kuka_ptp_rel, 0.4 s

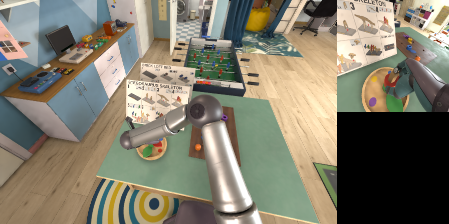R joints -37 61 45 91 90 -77 -9, 390 431 106, 27 28 -92, 72 -69 0, 23, tips 16 20 124, 16 71 125, 6 45 62, -10 43 56, -22 42 51. Torso joints 682. Base. Camera 4 173 811, 63 24 -74, 36 -93 0

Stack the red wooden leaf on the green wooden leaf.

PTP_REL {A1 -0.66, A2 2.03, A3 -1.13, A4 -0.59, A5 -1.30, A6 0.80, A7 1.36}
GRIP(8.8)
SET_thumb({thumb_x -2.7, thumb_y -18.5, thumb_z 5.1})
SET_index({index_x -1.9, index_y 16.6, index_z 5.9})
